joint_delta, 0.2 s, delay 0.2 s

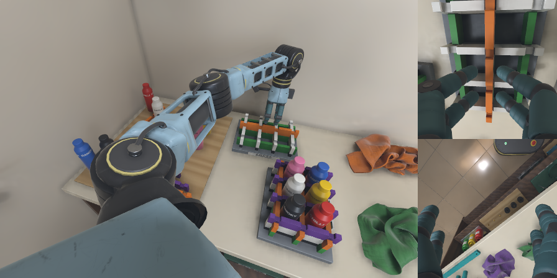R joints -8 126 23 119 -53 83 127, 379 -285 1163, 0 0 -100, 0 100 0, 112, tips 19 -66 131, 19 66 131, -19 66 131, -19 -66 131. L joints 78 46 -66 42 -103 98 40, 566 457 1001, -6 -8 -100, 69 72 -10, 21, tips 19 19 131, 19 -19 131, -19 -19 131, -19 19 131. Torso joints 751. Base. Head 62 45. Camera 92 72 1453, 33 62 -71, 88 -47 0

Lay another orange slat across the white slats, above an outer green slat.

R500499500500500500500500 L500500500501500500500501t500500500i500499500m500499500r500501500 B499500437
